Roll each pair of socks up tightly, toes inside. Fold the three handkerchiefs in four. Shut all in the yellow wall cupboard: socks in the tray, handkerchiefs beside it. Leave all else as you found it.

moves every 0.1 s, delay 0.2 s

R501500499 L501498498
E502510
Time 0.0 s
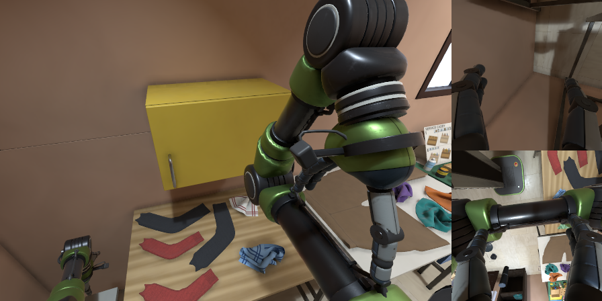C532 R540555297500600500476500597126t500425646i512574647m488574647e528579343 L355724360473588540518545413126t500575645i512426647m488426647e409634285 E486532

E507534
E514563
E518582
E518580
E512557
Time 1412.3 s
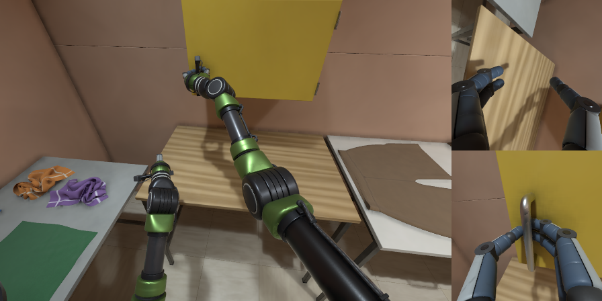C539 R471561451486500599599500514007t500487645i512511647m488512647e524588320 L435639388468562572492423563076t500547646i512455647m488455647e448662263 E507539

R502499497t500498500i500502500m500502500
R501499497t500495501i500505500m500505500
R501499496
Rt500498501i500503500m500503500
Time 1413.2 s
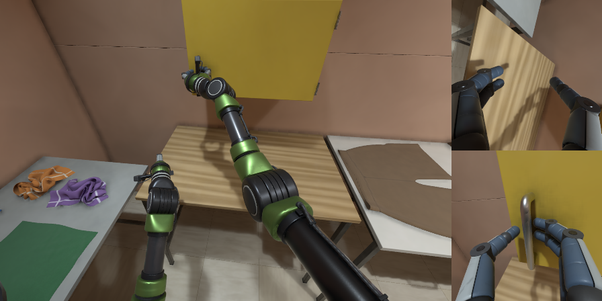C539 R471562450486500599599500514022t500480646i512519647m488519647e524589320 L435639388468562572492423563076t500547646i512455647m488455647e448662263 E507539

R502499497t500497500i500503500m500503500
Ri500503500m500503500
hold
R501499497i500501500m500501500
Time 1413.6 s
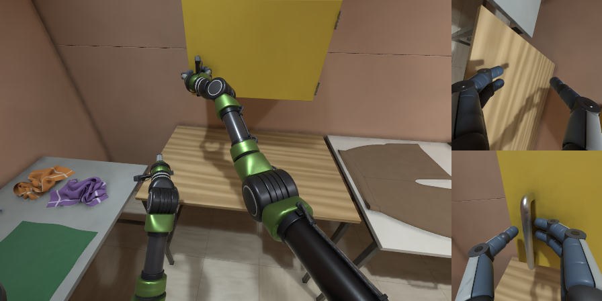C539 R471562450486500599599500514028t500477646i512522647m488522647e524589320 L435639388468562572492423563076t500547646i512455647m488455647e448662263 E507539

R501498496t500496500i500504500m500504500
R501498495
R501498495i500503500m500503500
hold
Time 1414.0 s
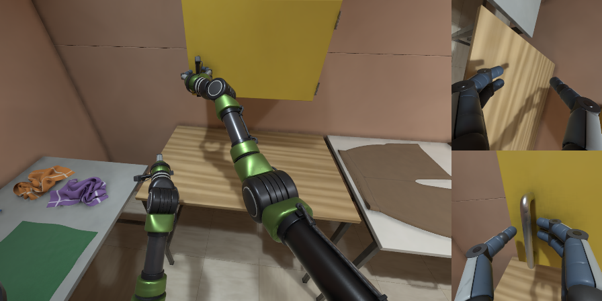C539 R471562450486500599599500514035t500474646i512525647m488525647e525590320 L435639388468562572492423563076t500547646i512455647m488455647e448662263 E507539

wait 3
R502499498
hold
hold
R502498497
hold
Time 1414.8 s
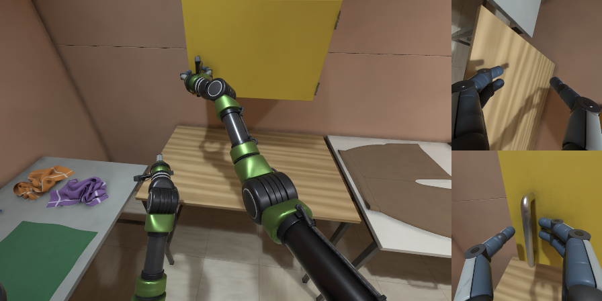C539 R471562449486500599599500514038t500472646i512527647m488527647e525591319 L435639388468562572492423563076t500547646i512455647m488455647e448662263 E507539

hold
hold
R502499494
R503499489
R503499484
